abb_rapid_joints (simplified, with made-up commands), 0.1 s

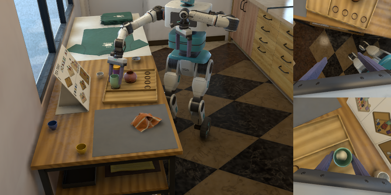R joints 77 30 -72 55 -115 75 29, 693 -288 875, 34 -2 -94, -8 -100 -1, 69. L joints 103 29 -82 106 106 -100 41, 395 91 1035, 0 0 -100, -62 -78 0, 128. Torso joints 344. Base. Camera 2206 705 1872, -76 -38 -53, -43 90 -3
T_ROB_R: MoveAbsJ [76.6,30.3,-71.7,55.4,-115.0,74.8,28.5], v10, fine, tool0;
T_ROB_R: g_MoveTo 68.7;
T_ROB_L: MoveAbsJ [103.5,29.4,-82.3,106.4,105.6,-100.1,40.6], v10, fine, tool0;
T_ROB_L: g_MoveTo 128.0;
Set_torso [343.6];
Set_base [0.0,0.0,0.0];

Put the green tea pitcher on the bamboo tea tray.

T_ROB_R: MoveAbsJ [76.0,30.2,-71.9,55.3,-115.3,74.0,28.6], v50, fine, tool0;
T_ROB_R: g_MoveTo 64.8;
